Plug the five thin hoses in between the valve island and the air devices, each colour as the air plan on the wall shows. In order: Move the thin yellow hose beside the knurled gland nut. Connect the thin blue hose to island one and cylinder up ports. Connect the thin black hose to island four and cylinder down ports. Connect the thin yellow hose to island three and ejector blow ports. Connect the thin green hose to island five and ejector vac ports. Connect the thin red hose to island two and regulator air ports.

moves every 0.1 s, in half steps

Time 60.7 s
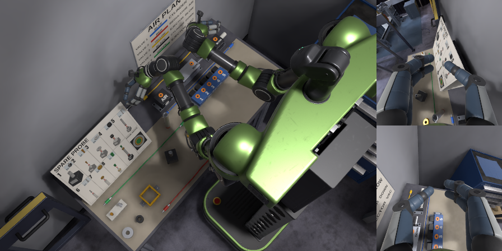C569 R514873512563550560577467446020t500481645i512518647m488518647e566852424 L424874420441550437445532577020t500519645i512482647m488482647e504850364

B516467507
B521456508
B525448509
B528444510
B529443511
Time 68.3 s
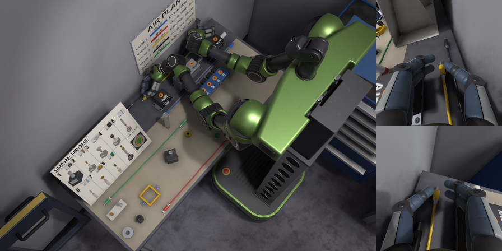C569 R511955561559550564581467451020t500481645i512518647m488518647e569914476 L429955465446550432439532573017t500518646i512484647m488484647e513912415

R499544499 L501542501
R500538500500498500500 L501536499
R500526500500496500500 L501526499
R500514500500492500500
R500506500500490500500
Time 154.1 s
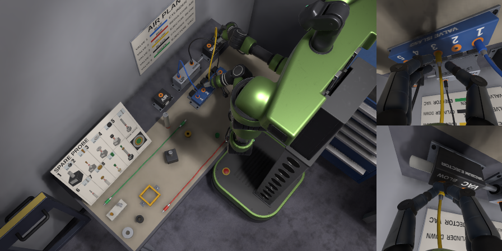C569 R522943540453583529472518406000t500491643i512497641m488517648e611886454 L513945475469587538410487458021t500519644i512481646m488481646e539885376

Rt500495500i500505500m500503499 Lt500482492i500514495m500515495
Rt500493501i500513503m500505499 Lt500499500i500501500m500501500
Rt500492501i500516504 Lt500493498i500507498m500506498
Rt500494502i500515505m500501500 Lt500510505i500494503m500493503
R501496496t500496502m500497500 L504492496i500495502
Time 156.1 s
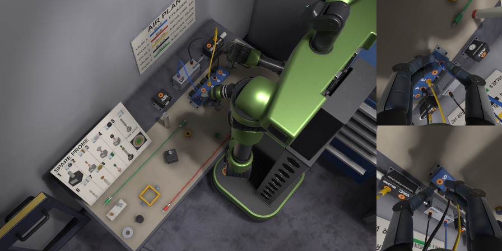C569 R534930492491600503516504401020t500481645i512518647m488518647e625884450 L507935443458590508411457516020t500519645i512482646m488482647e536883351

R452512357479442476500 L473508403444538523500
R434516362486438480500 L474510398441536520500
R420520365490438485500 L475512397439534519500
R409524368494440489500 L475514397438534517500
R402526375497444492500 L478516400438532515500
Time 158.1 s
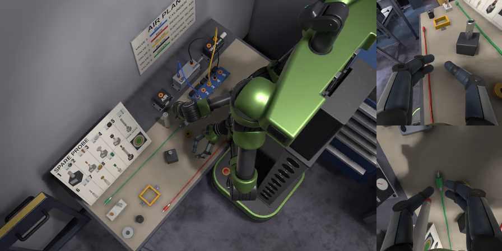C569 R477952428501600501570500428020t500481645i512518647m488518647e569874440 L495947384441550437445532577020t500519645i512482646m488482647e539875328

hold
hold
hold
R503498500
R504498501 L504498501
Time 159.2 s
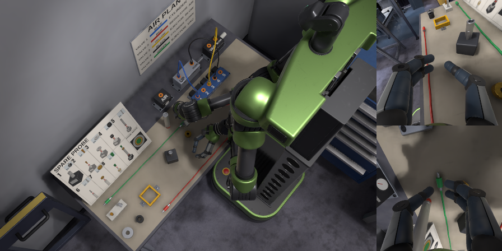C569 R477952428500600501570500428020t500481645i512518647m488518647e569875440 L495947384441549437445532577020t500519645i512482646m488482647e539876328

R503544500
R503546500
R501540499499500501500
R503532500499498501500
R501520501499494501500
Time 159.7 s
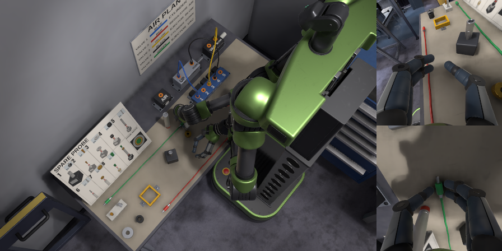C569 R477961428500600500570500428020t500481645i512518647m488518647e566873439 L495947384441549437445532577020t500519645i512482646m488482647e539876328

R500510503500492500500
R499504504500490500500
R497502503500490500500
hold
hold
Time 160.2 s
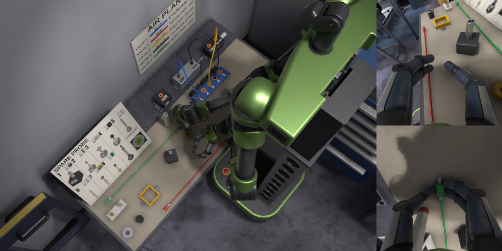C569 R477962428500600500574500433020t500481645i512518647m488518647e566873440 L495946384441549437445532577020t500519645i512482646m488482647e539875328

hold
hold
Rt500504500i500494500m500495500
hold
Rt500504500m500495500
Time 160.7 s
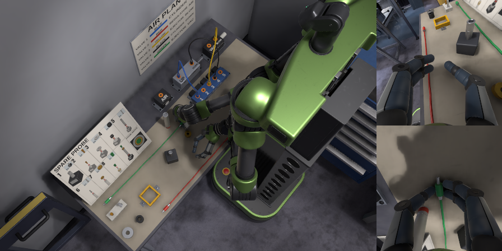C569 R477962428500600500574500433014t500484645i512515647m488515647e566873440 L495947384441549437445532577020t500519645i512482646m488482647e539876328

R503502503t500504500i500494500m500495500
Rt500499500i500497500m500497500
Rt500508496i500493497m500493497
Rt500518491i500486493m500486493
Rt500525487i500481491m500481491
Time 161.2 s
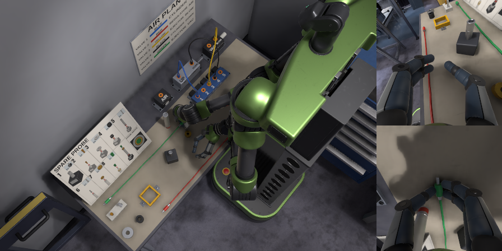C569 R477962428500600500574500433009t500486644i512512646m488512646e566873440 L495947384441549437445532577020t500519645i512482646m488482647e539876328

R501496501t500523489
R501488501t500522489
R501478499
R501466499
R500460497
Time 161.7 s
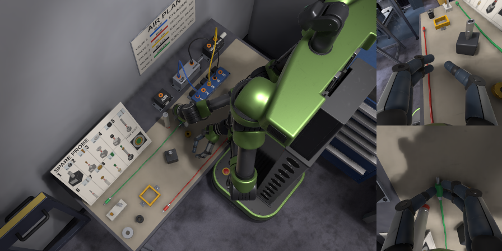C569 R476959428500600500574500433008t500487644i512512646m488512646e567873440 L495947384441549437445532577020t500519645i512482646m488482647e539876328

R501460499
R501468499
R501480499
hold
hold
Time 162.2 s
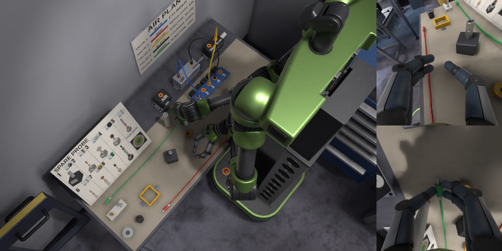C569 R476954428500600500574500433008t500487644i512512646m488512646e569874441 L495947384441549437445532577020t500519645i512482646m488482647e539876328

hold
hold
R521496513500502503500 L494496486
R543494525501504504500 L484492470
R570494541503506506500 L471486452
R588492550506508506500 L466482444
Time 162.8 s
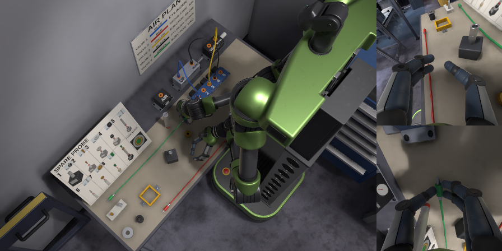C569 R483953432498600501573502432008t500487644i512512646m488512646e575878443 L492945379441550436445532577020t500519645i512482646m488482647e542874326

R601492557507508507500 L466480444
R605492559509506508500 L467480451
R606494560510506510500 L473480462
R605494562511504511500 L477480472
R602496567511504508500 L483482483
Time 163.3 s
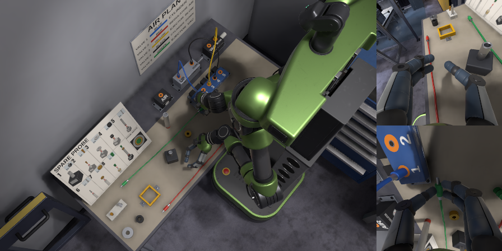C569 R503952444492599507570511429008t500487644i512512646m488512646e599885450 L485942371441550436444532577020t500519645i512482646m488482647e559870323

R597496573511502506500 L489482492
R591498579511502500500 L493488499
R587500583513502499500 L496490504
R585500584513502496500 L497492511500500500500
R585502584513502493500 L499492518
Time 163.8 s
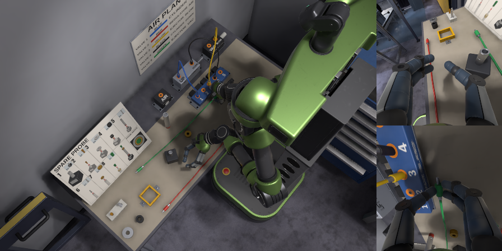C569 R521952460492598515569517429008t500487644i512512646m488512646e619885456 L484939371441550436445532577020t500519645i512482646m488482647e563869324

R584502583513502490500 L499492530
R583502584515502487500t500521490i500481491m500481491 L499490538
R584502586515504484500 L499492538
R583502584517504483500 L500492537
R583504584515504482500 L503496542
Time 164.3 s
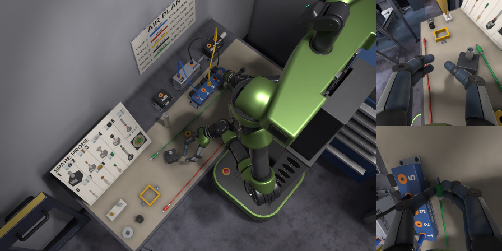C569 R537952477502597525569517429008t500487644i512512646m488512646e632883455 L484938378441549436445532577020t500519645i512482646m488482647e558872326

R584504583517504480500 L506496554
R584506583517504480500 L510498569
R584506583514504480500 L513500578
R587506583514504480500 L517504585
R585506582513502479500 L519506586
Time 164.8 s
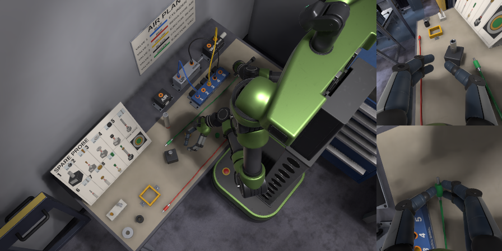C569 R555953494515593534569514429008t500487644i512512646m488512646e640881450 L486938392441549437445532577020t500519645i512482646m488482647e548877333

R587508580513502479500 L519508578
R585508579513502479500 L517506565
R582508576513504479500 L514506554
R581508572513504479500 L512504548
R575508569511502480500 L513506549
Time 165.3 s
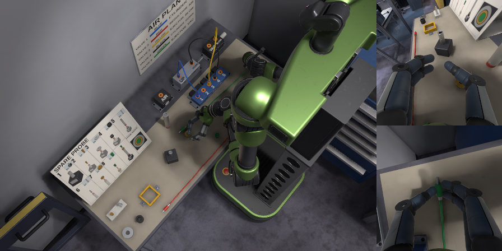C569 R571955510529587540569510429008t500487644i512512646m488512646e641880441 L489939404441549436444532577020t500519645i512482646m488482647e542881343

R568512562510502482500 L514506554
R548524545508502486500 L513508552
R530532527506500489500 L510508544
R513528513503500491500 L506506528
R504518504501500496500
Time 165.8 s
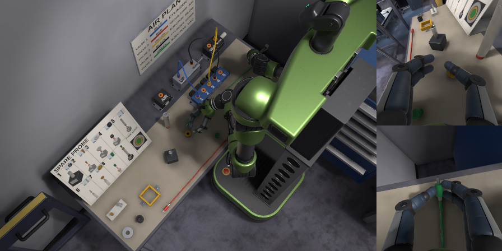C569 R579960517537582543570506429008t500487644i512512646m488512646e637880437 L491941413441549436444532577020t500519645i512482646m488482647e540884352

hold
Ri500487494m500486494
R503504497t500510495i500495498m500489495
Rt500509496i500493498m500492497
Rt500492506i500505505m500505504
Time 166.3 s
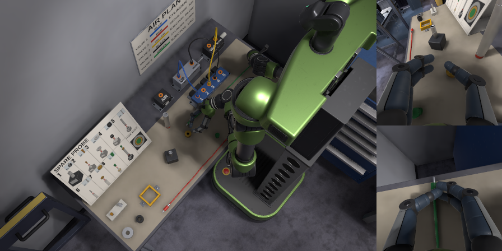C569 R579960518537582543570506428000t500497640i512503643m488503643e637881437 L491941414441550436444532577020t500519645i512482646m488482647e540884353

Rt500494506i500503504m500503504
Rt500497504i500501503m500501503
Rt500501502m500498501
Rt500508496i500493497m500493497
Rt500518490i500485493m500486493
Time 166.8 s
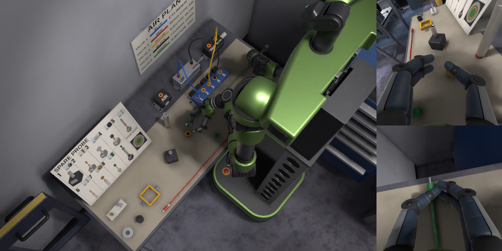C569 R579960517537582543570506428000t500496644i512503646m488504646e637880437 L491941413441550436444532577020t500519645i512482646m488482647e540884353

Rt500522486i500481490m500482490
Rt500515492i500487494m500488494 Lt500501500i500499500m500499500
R501496499t500510495i500491496m500492496 L500502503500504500500t500505500i500496500m500496500
R501494499t500498499i500503499m500503499 L500504511500512500500t500504500
R501492499500498497500t500486502i500514501m500514502 L499508518500522500500t500503500
R500490500t500483502i500517501m500516502 L499510527500530500500
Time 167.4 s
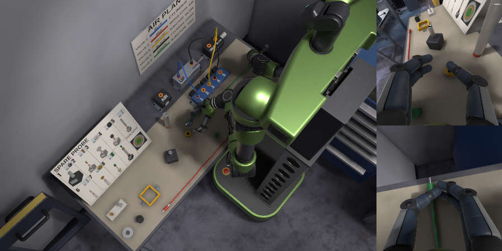C569 R580960517537582543570506429000t500494643i512505645m488506645e637880437 L491941415438550440448532579027t500523645i512479646m488479647e540884352

R499488499501498496500i500514502 L497512531500536500500i500499500
R500486500501498496500i500507501 L497514534500540500500
R501486499501498496500 L496514535500542500500
R501486499500498494500t500500501i500500499m500500499 L496514535501542499500
R499480499501494490500i500499500m500499500 L495516537501540499500
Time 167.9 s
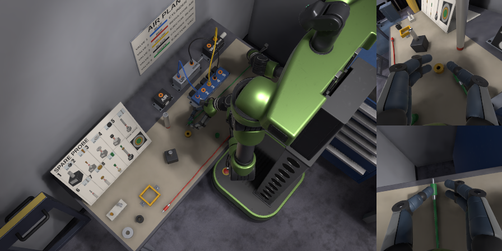C569 R580957517539581544571504430021t500480645i512518647m488518647e637880437 L490944422424549458471532590028t500523645i512478646m488478647e539883349

R497470500503490483500t500501500 L495518534501540499500
R493470501504486476500 L496520530500536500500
R490478504504484470500 L497516523500528500500
R489488506505482466500 L497514517500520500500
R487494507504482465500 L499512513500516500500
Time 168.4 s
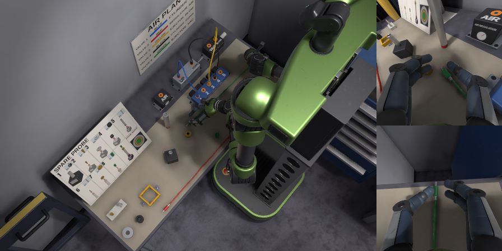C569 R578952518547572550577494436019t500481645i512518647m488518647e636881440 L489948429417550476492533594028t500523645i512478646m488478647e540882346

R487498507505480463500 L499512510500514500500
R487498507504480465500 L499512510500514500500
R487498507504480465500 L499512510500512500500
R489498506504482467500 L499512510500512500500
R489498506504484470500 L500510508501512499500
